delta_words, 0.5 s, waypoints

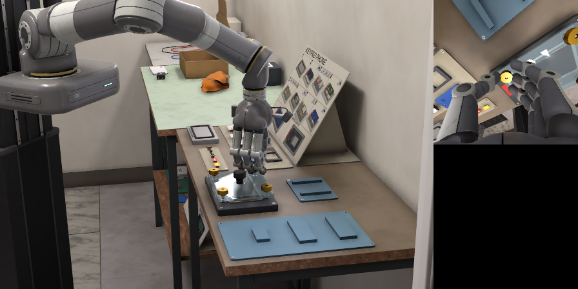R 86 662 1799, 0 100 0, -48 0 -88, 22, tips 0 -22 176, 30 18 177, 0 23 179, -30 18 177. Camera 1523, -1 32 95, 100 2 0

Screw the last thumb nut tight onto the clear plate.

R right 1 up 1 near 1 cw 60 close 15t500506498i500500500m500494498r500500500
